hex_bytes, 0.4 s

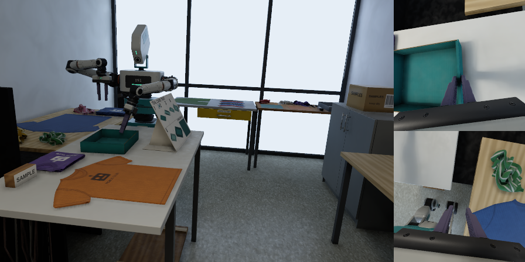R -674 302 2069, 0 100 -1, -99 0 12, 40. L -433 430 1657, -31 93 -19, -4 19 98, 14. Base. Camera 480, 1 24 97, 100 -4 0

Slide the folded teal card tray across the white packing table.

800800800800800800B067F87DA8097F8802803AF5800800800
